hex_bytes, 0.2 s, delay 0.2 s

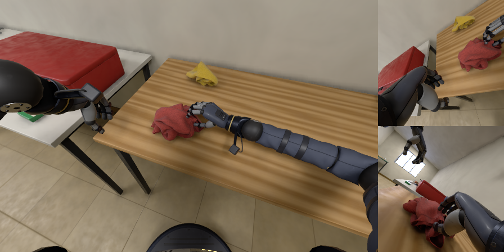R 16 444 404, -68 64 36, -56 -77 31, 32, tips 15 23 125, 21 70 125, 4 70 125, -13 71 122, -27 74 109. L -243 326 288, 0 100 0, -2 0 -100, 36, tips 15 -22 125, 21 -72 125, 4 -72 125, -13 -73 122, -28 -75 110. Base. Head 0 50. Camera 498, 0 77 64, 100 0 0

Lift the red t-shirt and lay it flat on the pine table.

7F880682C7FA7F87F6A92800800800800800800800800800800800800800800800800800800800800800A0C800800800800800800800800800800800800800800800800800800800800
